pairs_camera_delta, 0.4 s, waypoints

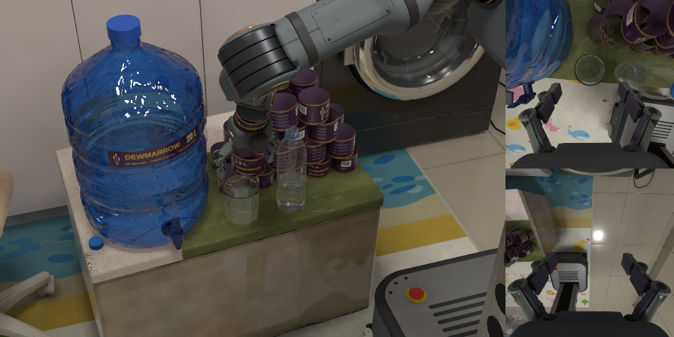R 536 -506 1837, 2 77 63, 96 -19 20, 106. L -17 -7 1628, -10 60 79, 90 -29 33, 96. Camera 1581, -2 -77 -63

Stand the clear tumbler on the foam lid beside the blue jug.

done
